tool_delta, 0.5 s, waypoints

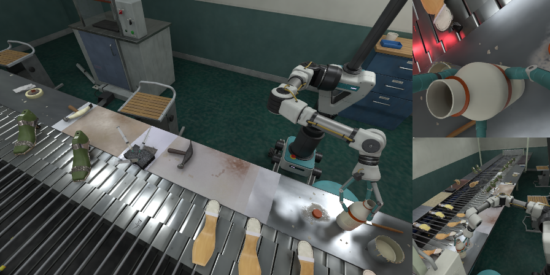R 622 758 314, 4 82 -57, -5 57 82, 68, tips 0 -40 198, 36 21 199, -34 20 199. Base. Camera 1631, 2 73 68, 100 -2 0

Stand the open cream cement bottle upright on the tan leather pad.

R500479457500500500485t500526495i463481489m537480489
